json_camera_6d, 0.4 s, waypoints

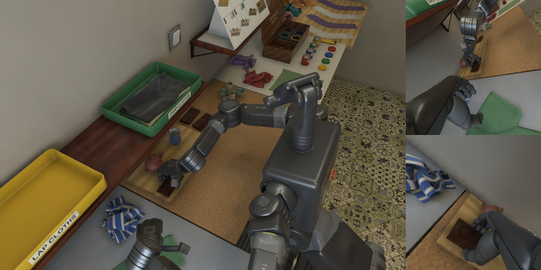R -134 196 1222, -1 69 73, -88 -35 32, 51, tips 15 15 124, 21 81 126, 4 81 126, -13 81 121, -28 77 109. L -142 337 959, -1 62 79, 8 78 -62, 46, tips 15 -16 124, 21 -77 125, 4 -78 125, -13 -78 122, -28 -80 109. Base. Camera 1047, 0 -70 -72
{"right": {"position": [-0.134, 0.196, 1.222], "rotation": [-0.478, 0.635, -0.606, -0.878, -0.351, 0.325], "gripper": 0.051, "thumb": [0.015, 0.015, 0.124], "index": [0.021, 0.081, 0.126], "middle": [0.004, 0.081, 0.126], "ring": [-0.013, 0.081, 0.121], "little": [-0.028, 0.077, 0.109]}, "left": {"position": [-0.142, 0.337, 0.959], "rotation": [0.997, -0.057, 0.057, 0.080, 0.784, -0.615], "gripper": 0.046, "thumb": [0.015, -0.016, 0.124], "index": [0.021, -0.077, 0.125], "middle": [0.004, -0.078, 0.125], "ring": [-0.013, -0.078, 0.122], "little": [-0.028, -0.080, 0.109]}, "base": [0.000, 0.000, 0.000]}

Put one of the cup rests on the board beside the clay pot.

{"right": {"position": [-0.134, 0.197, 1.222], "rotation": [-0.482, 0.635, -0.604, -0.876, -0.353, 0.329], "gripper": 0.057, "thumb": [0.015, 0.011, 0.124], "index": [0.021, 0.084, 0.126], "middle": [0.004, 0.084, 0.126], "ring": [-0.013, 0.084, 0.121], "little": [-0.028, 0.081, 0.109]}, "left": {"position": [-0.142, 0.338, 0.959], "rotation": [0.997, -0.057, 0.057, 0.080, 0.784, -0.615], "gripper": 0.046, "thumb": [0.015, -0.017, 0.124], "index": [0.021, -0.077, 0.125], "middle": [0.004, -0.077, 0.125], "ring": [-0.013, -0.078, 0.122], "little": [-0.028, -0.080, 0.109]}, "base": [0.000, 0.000, 0.000]}
